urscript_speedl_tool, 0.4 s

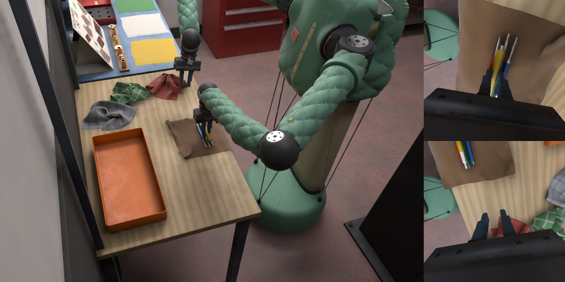R -69 1029 1350, -11 97 -22, -94 -17 -30, 26. L 35 1133 1160, 0 100 -1, -95 0 -31, 13. Base. Camera 2011, 4 72 70, 100 -5 0

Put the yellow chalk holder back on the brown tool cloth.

speedl(in_tool([0.000, 0.000, 0.000, 0.00, 0.00, 0.00]), a=5) # right
rq_move(194) # right
speedl(in_tool([0.000, -0.001, 0.001, 0.00, 0.00, 0.00]), a=5) # left
rq_move(189) # left
set_base([0.000, 0.000, 0.000])
